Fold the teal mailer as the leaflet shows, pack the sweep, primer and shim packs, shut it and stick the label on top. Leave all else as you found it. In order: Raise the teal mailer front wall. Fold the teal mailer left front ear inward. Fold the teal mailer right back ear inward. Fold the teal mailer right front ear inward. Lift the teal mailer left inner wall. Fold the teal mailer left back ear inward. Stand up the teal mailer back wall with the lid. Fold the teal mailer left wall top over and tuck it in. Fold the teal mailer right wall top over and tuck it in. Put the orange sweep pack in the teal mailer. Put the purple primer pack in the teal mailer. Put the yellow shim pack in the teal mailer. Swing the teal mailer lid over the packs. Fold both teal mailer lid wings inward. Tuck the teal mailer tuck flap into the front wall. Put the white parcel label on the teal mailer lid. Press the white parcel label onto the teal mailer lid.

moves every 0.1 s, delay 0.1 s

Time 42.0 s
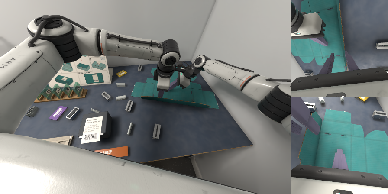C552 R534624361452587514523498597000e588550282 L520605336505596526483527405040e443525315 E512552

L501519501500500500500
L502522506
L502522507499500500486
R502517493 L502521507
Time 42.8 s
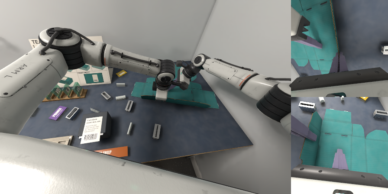C552 R534624360454588511523500597000e586549283 L520618337505596527483528405003e445532314 E512552

R499490500 L499502499
R497494492500501499500 L496502490
R494500483 L493502480
R493502479500501500500 L492502477
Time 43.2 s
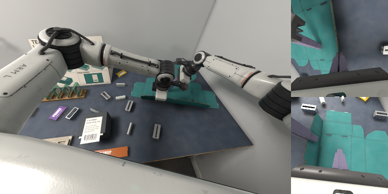C552 R533622357455589511523500597000e591547281 L519618334506596528483529406003e443532314 E512552

R493503480500501501500e518496491 L493502480e497496501
R496507487 L496502488
R499509495
R500511497
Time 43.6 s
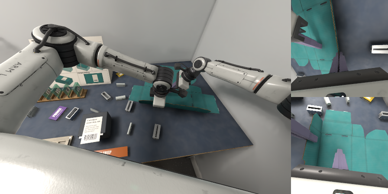C552 R531624351454588512524500597000e596547278 L517618328506596528483529406003e442531314 E512552

R500509497
hold
R500510496
hold
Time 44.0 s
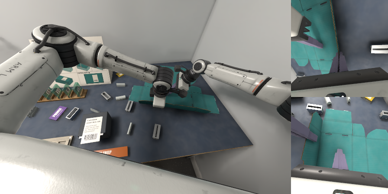C552 R531624351454588513525499597000e596548278 L517618328506596528483529406003e442531315 E512552

hold
R500510497498500499500 L500501501500500500500
hold
hold
hold
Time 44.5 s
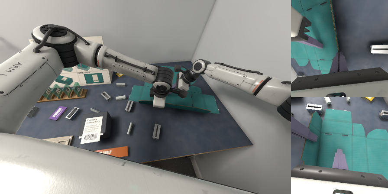C552 R531624351454588513525499597000e596548278 L517618328506596528483529406003e442531315 E512552

R501515495 L500501501499500500522
R501519494 L500497500
R502520494 L499482496499500500500
L496468493498499500500
L491476494496494499500
